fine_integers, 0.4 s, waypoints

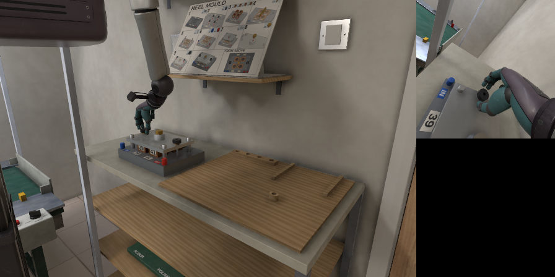R 407 424 108, 0 19 -98, -2 98 19, 39, tips 15 20 124, 24 74 126, 6 74 125, -10 40 66, -22 39 60. Base. Camera -9 -557 380, 58 76 -29, 80 -60 -1
40719,42444,10846,-326,31214,2955,3934,1537,1966,12436,2354,7407,12550,629,7393,12509,-972,3995,6600,-2159,3921,5956,0,0,0

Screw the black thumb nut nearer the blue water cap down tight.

40586,42292,10739,-4352,31246,2892,3913,1528,1983,12436,2363,7458,12558,630,7386,12513,-970,3980,6596,-2142,3953,5939,-11,-16,-1
